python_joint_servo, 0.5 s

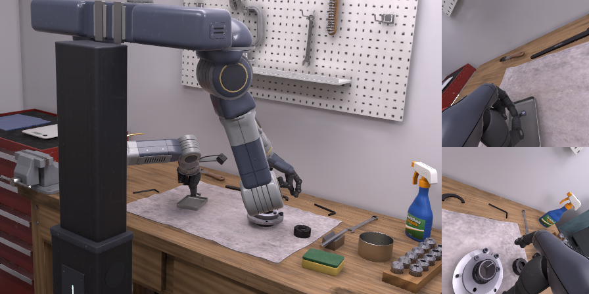R joints 31 21 -68 97 -15 -93 70, 473 -137 111, 0 0 -100, 82 -57 0, 96, tips 15 -12 123, 23 104 125, 6 106 125, -10 40 66, -21 39 60. L joints 82 4 -111 92 -38 -74 73, 446 159 38, 10 7 -99, -79 -60 -12, 0, tips 18 -37 106, 19 -53 108, 7 -44 64, -10 -42 57, -22 -41 52. Torso joints 789. Base. Camera -932 -956 677, 78 57 -26, 60 -80 4
right.servo_j([0.537, 0.373, -1.187, 1.690, -0.265, -1.623, 1.222])
right.gripper.move(0.096)
right.move_thumb(0.015, -0.012, 0.123)
right.move_index(0.023, 0.104, 0.125)
right.move_middle(0.006, 0.106, 0.125)
right.move_ring(-0.010, 0.040, 0.066)
right.move_little(-0.021, 0.039, 0.060)
left.servo_j([1.424, 0.064, -1.944, 1.598, -0.663, -1.295, 1.269])
left.gripper.move(0.000)
left.move_thumb(0.018, -0.037, 0.106)
left.move_index(0.019, -0.053, 0.108)
left.move_middle(0.007, -0.044, 0.064)
left.move_ring(-0.010, -0.042, 0.057)
left.move_little(-0.022, -0.041, 0.052)
torso.move(0.789)
base.move(0.000, 0.000, 0.000)

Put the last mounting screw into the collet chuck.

right.move_index(0.023, 0.106, 0.124)
left.servo_j([1.423, 0.061, -1.940, 1.604, -0.665, -1.300, 1.262])
left.move_thumb(0.019, -0.041, 0.105)
left.move_index(0.020, -0.050, 0.106)
left.move_ring(-0.011, -0.042, 0.057)
left.move_little(-0.021, -0.041, 0.052)
